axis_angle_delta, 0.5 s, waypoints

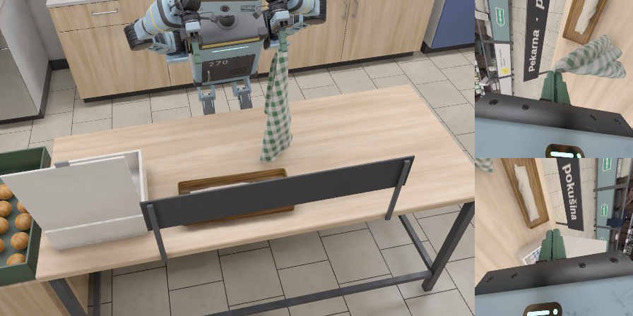R 596 -194 504, 69 -1 -72, 72 -3 69, 1. L 603 120 502, 68 -1 -73, -73 2 -69, 2. Base. Camera 1953 -321 1386, -69 13 -71, 22 98 -3

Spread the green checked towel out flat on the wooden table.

right gripper: 0.5
left position: 0.0 0.0 0.0; rotation: -0.09 -0.99 -0.09 0.1; gripper: 0.0
base: 0.0 0.0 0.0
